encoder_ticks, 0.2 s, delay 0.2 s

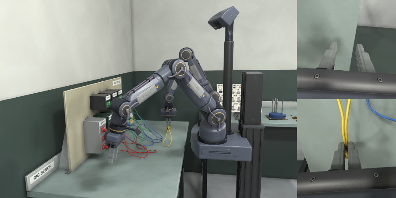R joints -34 34 -44 129 -23 24 99, 349 -266 85, 2 -20 -98, 99 14 -1, 5. L joints 22 36 -31 69 15 56 -53, 485 570 163, 21 0 -98, 1 100 0, 34. Torso joints 517. Base. Camera 137 1500 574, 20 -97 -16, -98 -20 -2
1661,2430,1551,3510,1784,2317,3173,5,2294,2459,1691,2837,2219,2686,1448,34,517,0,0,2048

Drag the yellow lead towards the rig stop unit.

1909,2421,1635,3415,1732,2279,2903,6,2293,2458,1691,2838,2219,2685,1448,34,516,0,0,2048
